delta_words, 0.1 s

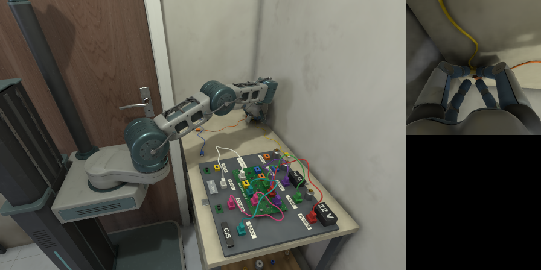R 231 537 963, -2 82 58, -81 -35 47, 23, tips 0 -22 157, 20 0 156, 0 20 156, -20 0 156. Base. Camera 562, -3 56 83, 100 5 0

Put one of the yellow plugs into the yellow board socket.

R right 1 up 1 close 1t500501500i499500500m500500500r500500500 B500500500
